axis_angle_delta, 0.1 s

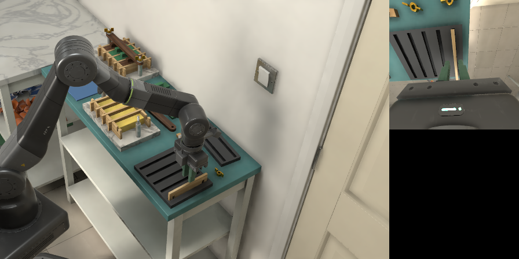R 438 -392 78, 0 0 -100, -27 -96 0, 20. Base. Camera -471 -981 1234, 63 40 -66, 59 -80 7

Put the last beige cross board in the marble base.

position: -0.1 -0.4 -0.1; rotation: -0.97 0.10 -0.22 0.2
base: 0.0 0.0 0.0
